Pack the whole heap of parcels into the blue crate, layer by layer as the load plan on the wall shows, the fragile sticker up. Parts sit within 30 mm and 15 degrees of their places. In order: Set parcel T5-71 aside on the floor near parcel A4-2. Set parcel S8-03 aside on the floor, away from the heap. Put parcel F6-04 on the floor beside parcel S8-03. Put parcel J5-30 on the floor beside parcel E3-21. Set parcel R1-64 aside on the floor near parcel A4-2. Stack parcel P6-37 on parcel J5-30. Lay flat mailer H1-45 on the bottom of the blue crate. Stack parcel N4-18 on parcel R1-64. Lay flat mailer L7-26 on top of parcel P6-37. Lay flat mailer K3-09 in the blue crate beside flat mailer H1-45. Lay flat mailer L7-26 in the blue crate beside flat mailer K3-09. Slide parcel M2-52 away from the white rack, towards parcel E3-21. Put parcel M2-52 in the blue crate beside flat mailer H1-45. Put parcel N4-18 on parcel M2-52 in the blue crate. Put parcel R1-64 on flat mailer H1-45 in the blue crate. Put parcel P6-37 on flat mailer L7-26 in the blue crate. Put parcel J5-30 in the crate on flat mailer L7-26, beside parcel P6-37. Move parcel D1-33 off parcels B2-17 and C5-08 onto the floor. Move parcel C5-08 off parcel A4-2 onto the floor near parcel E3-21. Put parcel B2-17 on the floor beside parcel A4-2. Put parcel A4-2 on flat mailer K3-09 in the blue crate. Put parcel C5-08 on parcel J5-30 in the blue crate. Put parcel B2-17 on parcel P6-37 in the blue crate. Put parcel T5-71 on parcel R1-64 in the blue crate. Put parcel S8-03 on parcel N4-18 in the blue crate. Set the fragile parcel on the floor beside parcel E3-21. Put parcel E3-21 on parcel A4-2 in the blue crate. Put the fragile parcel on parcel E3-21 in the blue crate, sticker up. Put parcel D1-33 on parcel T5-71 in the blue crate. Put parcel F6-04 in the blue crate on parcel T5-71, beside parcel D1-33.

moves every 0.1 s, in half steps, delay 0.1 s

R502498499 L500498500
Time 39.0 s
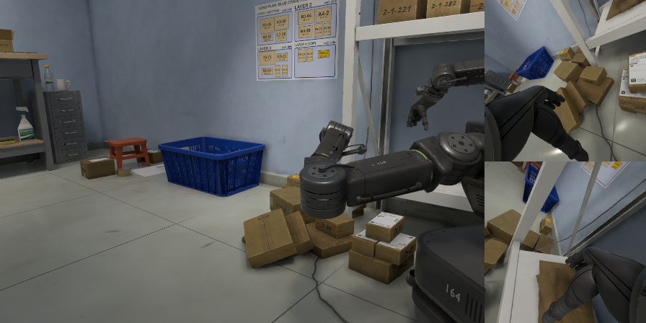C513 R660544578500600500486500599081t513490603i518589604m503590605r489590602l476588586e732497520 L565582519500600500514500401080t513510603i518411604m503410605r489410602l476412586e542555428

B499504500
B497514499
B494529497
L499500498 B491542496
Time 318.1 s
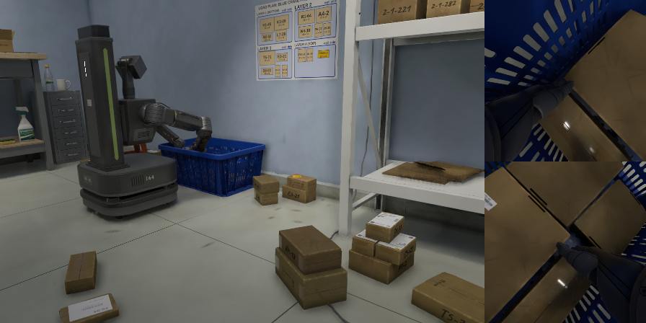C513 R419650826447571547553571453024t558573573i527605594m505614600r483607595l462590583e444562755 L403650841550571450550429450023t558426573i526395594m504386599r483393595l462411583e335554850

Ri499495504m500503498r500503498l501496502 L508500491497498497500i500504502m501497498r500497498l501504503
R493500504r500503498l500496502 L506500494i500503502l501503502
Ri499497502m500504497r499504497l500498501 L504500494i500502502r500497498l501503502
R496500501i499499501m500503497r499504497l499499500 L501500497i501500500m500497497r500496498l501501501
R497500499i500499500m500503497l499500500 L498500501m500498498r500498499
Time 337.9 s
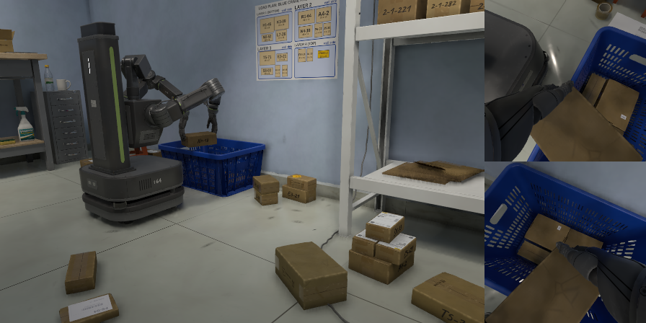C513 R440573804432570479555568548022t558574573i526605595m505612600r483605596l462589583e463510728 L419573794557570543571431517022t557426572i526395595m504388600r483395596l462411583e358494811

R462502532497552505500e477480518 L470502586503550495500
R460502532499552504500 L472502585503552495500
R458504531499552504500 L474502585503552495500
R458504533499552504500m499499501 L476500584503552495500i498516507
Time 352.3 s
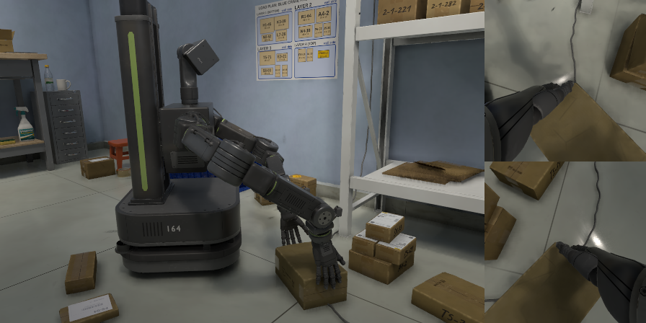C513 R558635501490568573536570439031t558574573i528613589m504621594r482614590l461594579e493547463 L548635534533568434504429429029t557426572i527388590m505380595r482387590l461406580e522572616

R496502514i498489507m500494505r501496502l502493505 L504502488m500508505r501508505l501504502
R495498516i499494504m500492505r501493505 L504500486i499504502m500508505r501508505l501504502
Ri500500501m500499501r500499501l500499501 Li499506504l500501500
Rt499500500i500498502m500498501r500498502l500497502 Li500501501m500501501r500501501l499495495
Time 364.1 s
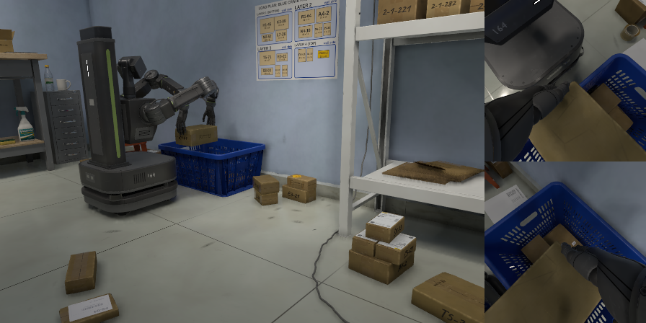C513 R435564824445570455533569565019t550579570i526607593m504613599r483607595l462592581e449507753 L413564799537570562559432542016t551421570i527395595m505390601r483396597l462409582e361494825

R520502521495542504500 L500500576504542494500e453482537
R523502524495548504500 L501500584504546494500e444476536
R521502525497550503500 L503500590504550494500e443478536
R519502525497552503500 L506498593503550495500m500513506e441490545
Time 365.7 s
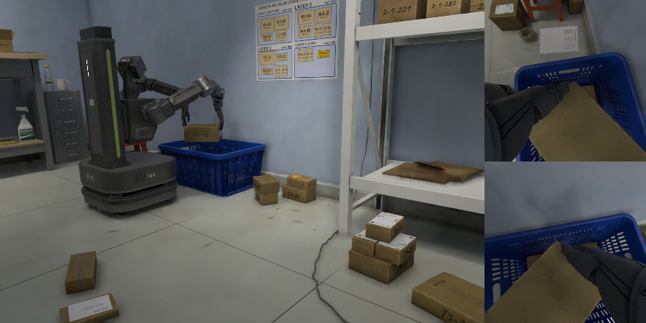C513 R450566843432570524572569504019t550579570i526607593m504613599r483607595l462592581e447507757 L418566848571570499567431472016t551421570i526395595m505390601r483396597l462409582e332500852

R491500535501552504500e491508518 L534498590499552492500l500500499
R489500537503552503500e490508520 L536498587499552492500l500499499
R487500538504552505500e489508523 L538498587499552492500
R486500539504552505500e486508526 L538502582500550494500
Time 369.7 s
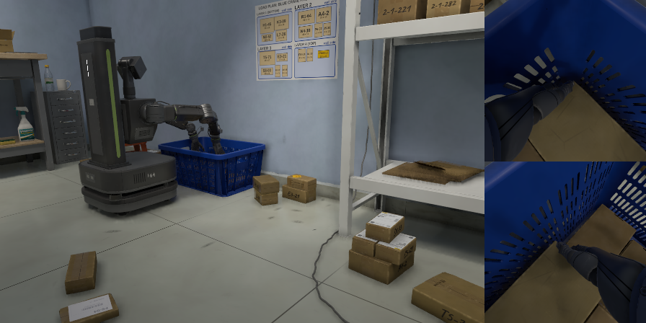C513 R451624854456568558562570465030t558574573i527612590m505620595r482613590l461595578e446545769 L426624877561568460539430441031t557426572i527386588m505378593r482386589l460404578e343547858

R501466497 L498464501
R499444498 L498442501
R500426500 L499426498
R500414500 L499416498
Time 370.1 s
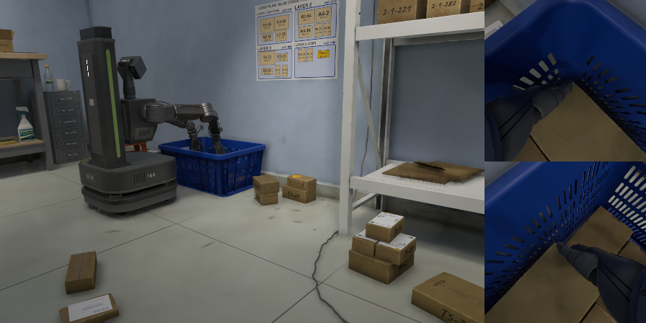C513 R451620854456568558562570465031t558574573i528613588m505621594r482614590l461596577e447542768 L426620877562568460539429441031t557426572i527387588m505378593r482386589l460403578e341544858

R500404500 L499406498
R499394498 L499394498
R499386498500498500500 L499384498500500500500
R501382496501496502500 L499380492500496500500
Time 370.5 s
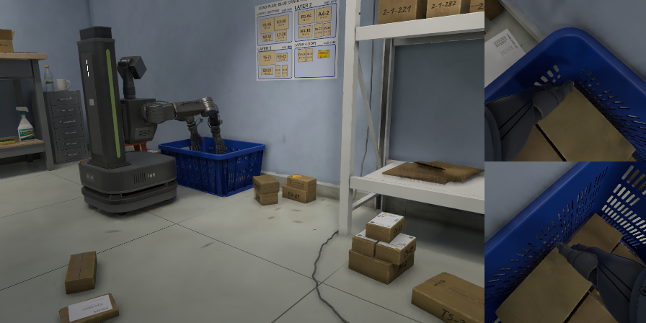C513 R451606854456568558562570465031t558574573i528613588m505621593r482614590l461596577e449534766 L426606877562568460539429441031t557426572i527387588m505378593r482386589l460403578e339537860

R501398491501488502500 L500396475499490498500
R506420485501480502500 L501420453497480499500
R507446477501468504500 L504446429497470497500
R507464470503460503500 L507466409497460497500e503446489
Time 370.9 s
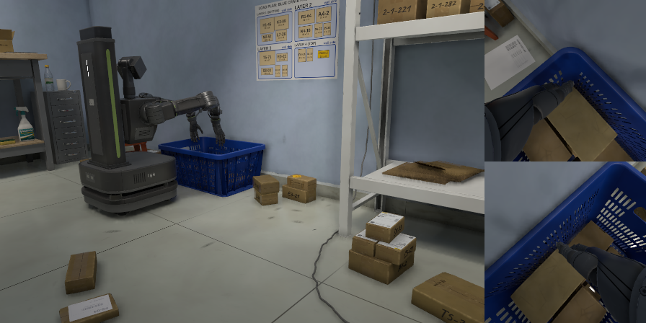C513 R452590853453568556563571468031t558574573i528613588m505621593r482614590l461596577e450526762 L426590874564567462541429443031t557426572i527387588m505378593r482386589l460403578e336528860

R505476465504454505500 L510476398497454497500
R502482463504452505500 L512482392497452497500
R499484460502450506500 L514484392496450495500
R497484459502450506500 L517484395498450494500
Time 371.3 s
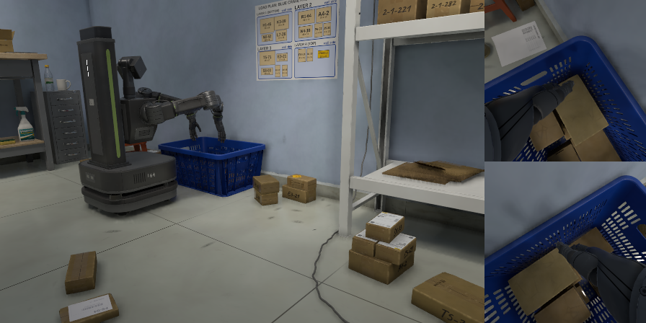C513 R452585848440566545567572484031t558574573i528613588m505621593r482614590l461596577e453526757 L428585860572566477552428454031t557426572i527387588m505378593r482386589l460403578e337519858

R495484455502450506500 L522484396498450494500
R493484454502450506500 L523484399498450494500
R492484452502450506500 L526484401498450494500
R490484451499450504500 L527486404498450494500
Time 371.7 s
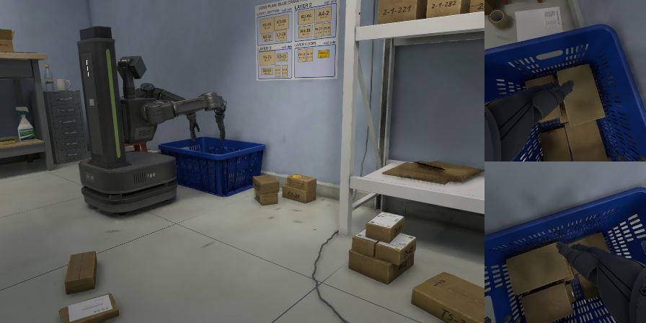C513 R451583840428564528567574502031t558574573i528613588m505621593r482614590l461596577e456527752 L431583845577563496560426470031t557426572i527387588m505378593r482386589l460403578e344513853

R488484447499450504500e509496478 L529484406498450494500
R485484444499450504500e508486478 L529484410499450496500
R485484444500452506500e506480479 L529486416501450496500
R485486444499454504500e504476480 L527486423501452496500
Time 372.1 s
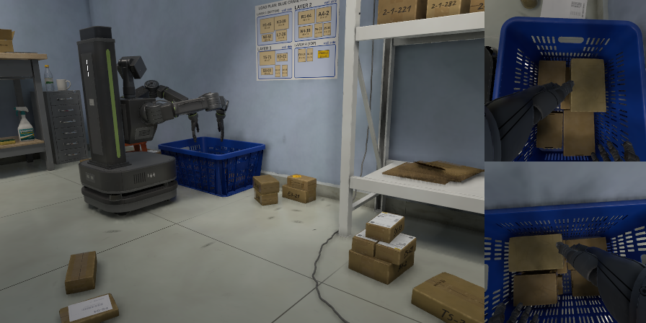C513 R449581832422562508562576519031t558574573i528613588m505621593r482614590l461596577e458527748 L436581831577561517563424487031t557426572i527387588m505378593r482386589l460403578e354509844

R488488453499462504500e501478485 L523488437501462496500e551506451
R492490463499472503500e501482489 L518490454501472496500e536514469
R494492477499482503500e499486496 L510494473
R496496489e498492501 L504496488499490498500
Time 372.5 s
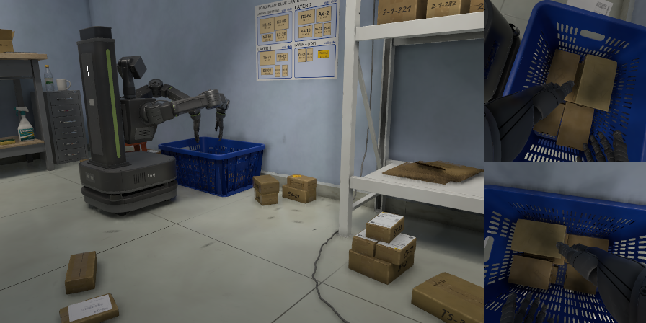C513 R447579824420560491555577532031t558574573i528613588m505621593r482614590l461596577e458523745 L439579821573560534563423501031t557426572i527387588m505378593r482386589l460403578e363509836

Re499498503
L499498498
hold
hold
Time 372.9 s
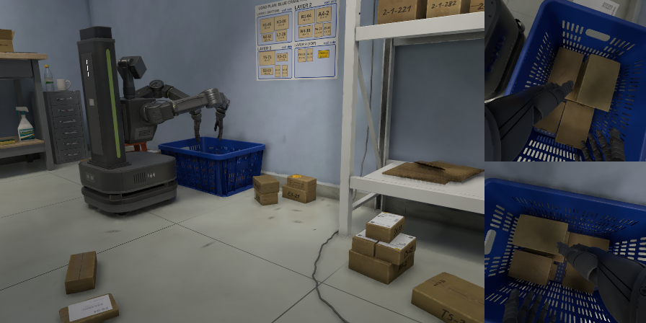C513 R447579822420559488553578534031t558574573i528613588m505621593r482614590l461596577e458522745 L440579820571559537563422504031t557426572i527387588m505378593r482386589l460403578e364509835

B500498500
B499493500
B499484500
B498475500
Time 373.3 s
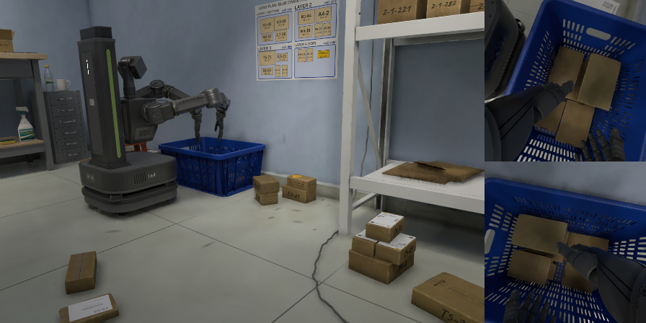C513 R448579821421559488553578534031t558574573i528613588m505621593r482614590l461596577e459522744 L441579819572559537563422504031t557426572i527387588m505378593r482386589l460403578e365509834

B498465500
B497457500
B496450500
B496444500
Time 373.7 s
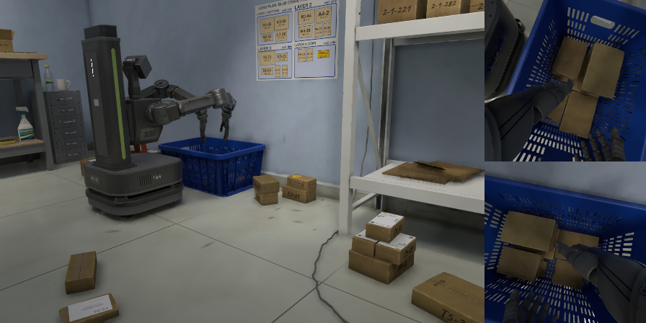C513 R459579810420559488553578534031t558574573i528613588m505621593r482614590l461596577e469522734 L452579808572559537563422504031t557426572i527387588m505378593r482386589l460403578e374509824

B496438500
B495434500
B495431500
B495428500
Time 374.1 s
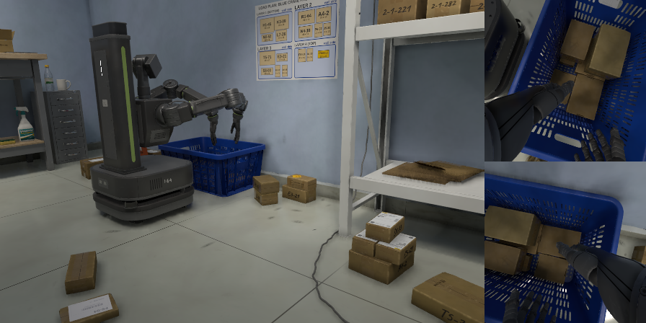C513 R477579791420559488553578534031t558574573i528613588m505621593r482614590l461596577e486522716 L470579789572560537563422504031t557426572i527387588m505378593r482386589l460403578e392509806

B495427500
B495427500
B495429500
B495432501
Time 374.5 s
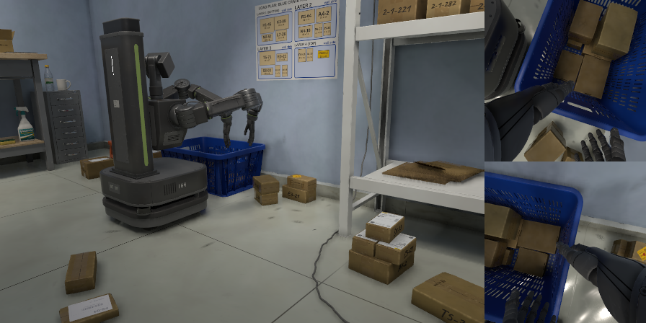C513 R499579769420559488553578534031t558574573i528613588m505621593r482614590l461596577e507522695 L492579767571559537563422504031t557426572i527387588m505378593r482386589l460403578e413509784

B495436501
B496441500
B496446499
B497453500
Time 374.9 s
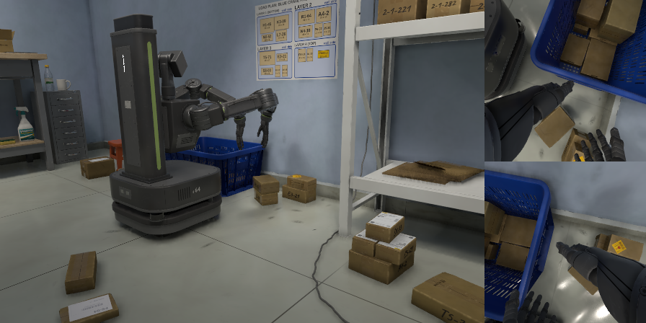C513 R517579750420559488553578534031t558574573i528613588m505621593r482614590l461596577e526522675 L510579748571559537563422504031t557426572i527387588m505378593r482386589l460403578e432509765

B497461500
B498470500
B498478500
B499487500
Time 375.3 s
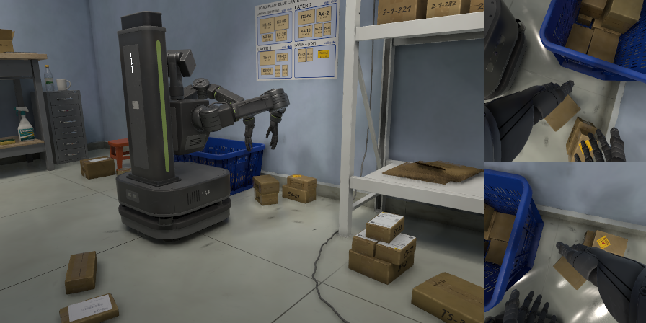C513 R528579739420559488553578534031t558574573i528613588m505621593r482614590l461596577e538522663 L521579737571559537563422504031t557426572i527387588m505378593r482386589l460403578e444509753

hold
hold
hold
hold
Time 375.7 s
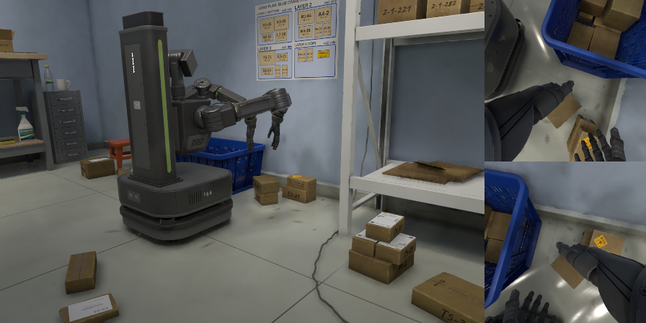C513 R529579738421559488553578534031t558574573i528613588m505621593r482614590l461596577e540522661 L522579736572559537563422504031t557426572i527387588m505378593r482386589l460403578e446509750

R505516490 L505516490e511522501
R510532480500502500500 L511534482500502500500e520544502
R514554472 L514554474500504500500e527570504
R516568471 L514568474e526590508
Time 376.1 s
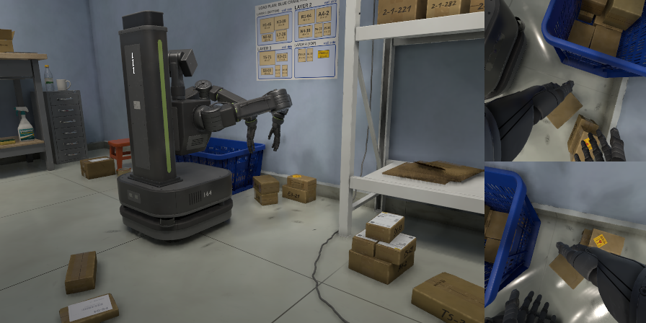C513 R530582736420559488553578534031t558574573i528613588m505621593r482614590l461596577e541523660 L523581734572560537563422504031t557426572i527387588m505378593r482386589l460403578e447512750

R510582480500502500500 L509582482502504499500e521602512
R506592487 L505594490e515614514
R503598495 L501600496e507620515
R499598498 L499598498
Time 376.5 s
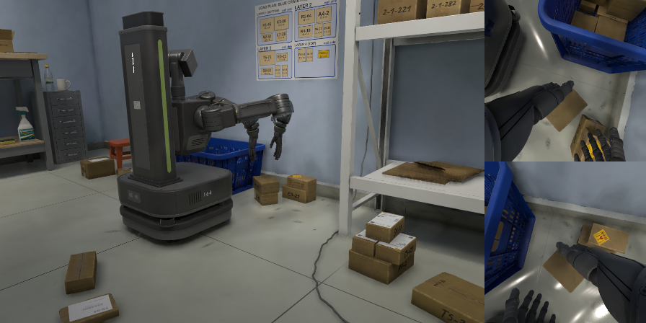C513 R532594733420559489553578533031t558574573i528613588m505621593r482614590l461596577e543528658 L525594731572559535563422502031t557426572i527387588m505378593r482386589l460403578e451526752

R499582498 L497582499e499596504
R497560499 L497558499e495574504
R499534498 L497534499
hold
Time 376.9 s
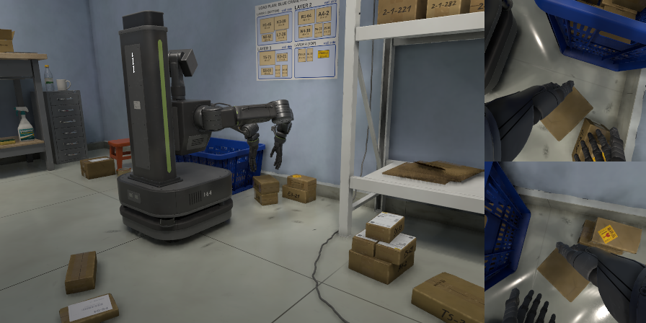C513 R532606733420559489553578533031t558574573i528613588m505621593r482614590l461596577e542535660 L525606731572559535563422502031t557426572i527387588m505378593r482386589l460403578e451541753

R500504500
hold
hold
hold
R498526501 L500528500e499534496
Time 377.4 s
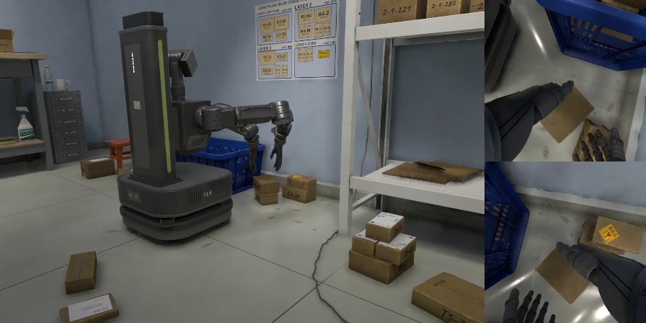C513 R532608733420559489553578533031t558574573i528613588m505621593r482614590l461596577e542536660 L525608731572559535563422502031t557426572i527387588m505378593r482386589l460403578e451544753

R498552501 L500554500e497558492
R498568501 L500568500498500501500e493574492
R500566500 L498566501e492572490
R500564500501502497500 L498562501e492564488
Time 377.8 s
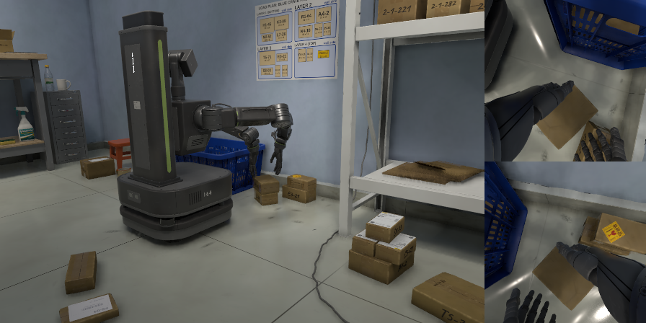C513 R532615733420559489553578533031t558574573i528613588m505621593r482614590l461596577e542540661 L525615731572560535563422502031t557426572i527387588m505378593r482386589l460403578e450550752

R499562498 L498562501e493562485
R497554499 L498552501e493554485
R497540499i499497503m500497502r501499501l500497502 L500540500i500503503m500504504r501504503l499497497e494544487
R496522499m500496503r501496503l501497503 L503522501i500504503l500501501e495528491
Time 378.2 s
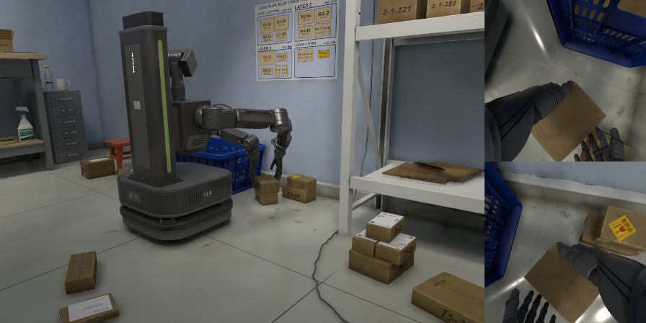C513 R532624733420560490554578533031t558574573i528613588m505621594r482614590l461596577e541545663 L525624731572560535563423502031t557426572i527387588m505379593r482386589l460403578e449560751

R491510497i499494505m500494504l501495504 L507510502i500505504m500506505r501507505l501505503
R488502496i499494504m500493505r500496503l501494504 L509502503i499506504m500505504r501506505
R486498496i500499501m500499501l500499501 L512500504m500506503l502507504
Ri500499501m500497502l500499501 Li500501501m500501500r500504503l501500500
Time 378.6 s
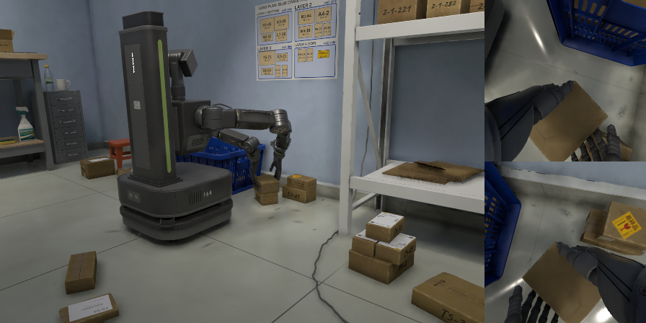C513 R531627733421560490554577533025t558574573i527607593m505615598r482610593l462591581e541546663 L526627731572560535563423502025t557426572i527393593m505385598r483392594l461408580e449563749

Rt498502499i500496502m500494504r500497502l501497502 Lt498498500i500502502m500502501r500506504l500500501
Rt497502499i499493505m500491506r501494504l502494504 Lt496497499i499504503m500503502r500507504l500501501
Ri499491505m500489507r501492505l502493505 Lt495497499
Rt497502499i499493504r501494504l501494504 L505498503501498497500t497498499i499505503m500505503r501508505l501503502
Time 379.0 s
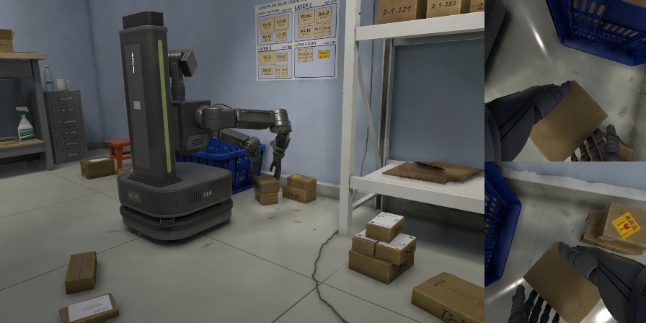C513 R531626733421561490555576534022t555576572i526607594m505614599r483608594l462591582e541546663 L526627731572561535564423503022t555424572i527392593m505385598r483392594l462408581e449563749

Rt496502499m500493504r501494504 Lt497498499m500504503
Rt503498501i500499500m500499500r500499501l500499500 Lm500507504r501507504l501504502
Ri500500501r500499500 L507494502t498499499i500504502m500506504l501503502
R491488497i500499501m500499500r500498501 L507484502i500503502m500505503r500506503l500503502
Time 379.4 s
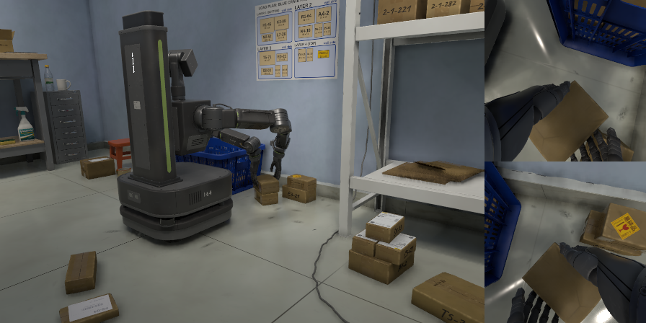C513 R531626733422561490555576534021t555576572i526606594m505613599r483607595l462590582e541546663 L526627732571561535565424503019t551422571i527394594m505387599r483393595l462409582e449563748

R491474497r501496502 L505470503t507504502i500502501m500501501r500501501l500502501
R491448497m500496503r501495503 L505444503t506504502i499502501r500502501
R493426498i500496502r501494503l501496503 L505422503t506504502i499503502m500502501l501502502
R493404498i499495503m500495503 L505402503r500504502l501503503e505430521
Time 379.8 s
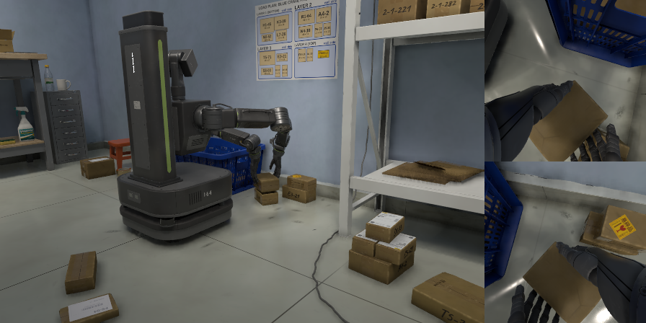C513 R530622733421561490555576534024t557574573i527607593m505614599r483608594l462591581e541544662 L526622731571561535564424503023t556425572i527393593m505386599r483392594l462409581e449562749

R493390498m500495503r501494503l501495503 L505390503t501501500i499504503m500504502l501504503e509406520
R493386498i499495503r501494504 L505384503i499505503m500505503r500505503l501505503e511396515
R491386499m500495503 L505384503i499506504r500506504e510394509
R491382499l501495503e499442485 L507380502m500505503l501506503e506392506
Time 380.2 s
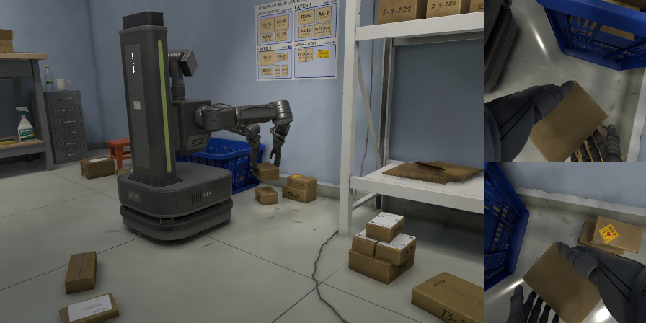C513 R531606733422561490555576534023t557574573i526606594m505613599r483606595l462590582e543536659 L526606731571561535564424503023t558426573i526393593m505386599r483393594l462409582e450550752

R491378497m500495503r501494504e497442486 L505376503i499506504m500505503r500506504e501392504
R485378501497498505500i499495503r501493504e495442491 L502376506m500505503l502506503e492390501
R477384506497496505500 L493382511501496496500i499506504m500506504r501506504e485392501
R456404521497490505500m500495503l502495503 L474402523501490496500i499506503e472396510
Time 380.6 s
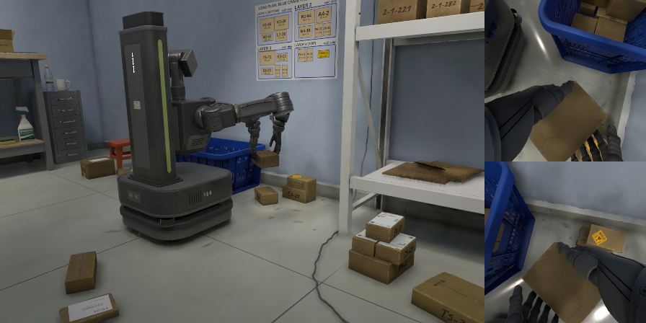C513 R531588733422561490555576534022t557574573i526605594m505613600r483606595l462589583e543526656 L526589732571561535565424503023t558426573i526394594m504387600r483394595l462411582e450533753

R435424539497484505500m500495504 L454422539501484496500i499507503r501506504e457398517
R413446555499478504500e465466566 L434444554503478495500r500506503l501505503e443394519
R399460564499476504500i499494503r501493504e458472582 L420458563503474495500e434392516
R388468569499474504500m500494503e450480591 L411466568503470495500r500506503e426402519
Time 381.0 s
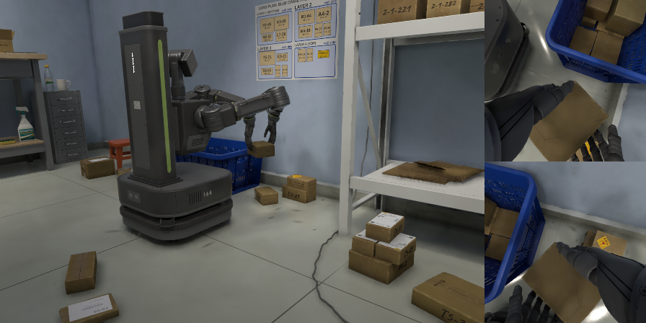C513 R523577739423561483552576538022t557574573i526605594m505613600r483606595l463589583e540520661 L518577737568561540564424507022t558426573i526395594m505388600r483394596l463411583e445517756

R384472570497472505500l501495503e443484595 L408470571501470496500i499507504e424414517
R386476570497472505500e437484595 L410474570501470496500e423426515
R393478564497474505500r500492504e435490589 L415476569501472497500m501506503r501506503e426444519
R412484551497480505500m500494503 L432480556501476497500
